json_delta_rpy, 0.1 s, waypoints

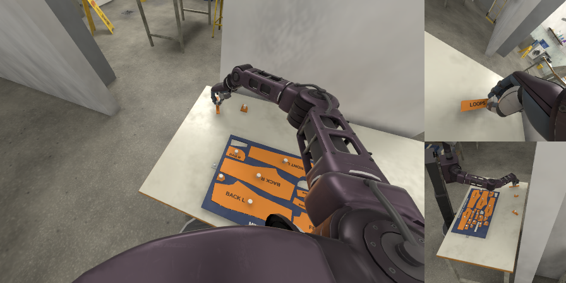R 643 -112 838, 0 0 -100, 73 68 -1, 6, tips 12 30 104, 20 48 106, 5 48 105, -8 35 51, -18 33 47. Base. Camera 121 -11 1340, 53 -7 -85, -14 -99 0

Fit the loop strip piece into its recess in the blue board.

{"arm": {"position": {"x": -52.8, "y": -42.1, "z": 41.3}, "rotation": {"roll": 0.0, "pitch": -0.1, "yaw": -12.2}, "grip": 0.00, "thumb": {"thumb_x": 1.1, "thumb_y": 4.4, "thumb_z": -1.1}, "index": {"index_x": -0.5, "index_y": -2.4, "index_z": -0.6}, "middle": {"middle_x": -0.3, "middle_y": -2.1, "middle_z": -0.4}, "ring": {"ring_x": 0.0, "ring_y": 0.1, "ring_z": -0.3}, "little": {"little_x": -0.4, "little_y": 0.1, "little_z": 0.7}}, "base": {"forward": -0.2, "left": -0.2, "turn_left": 0.0}}
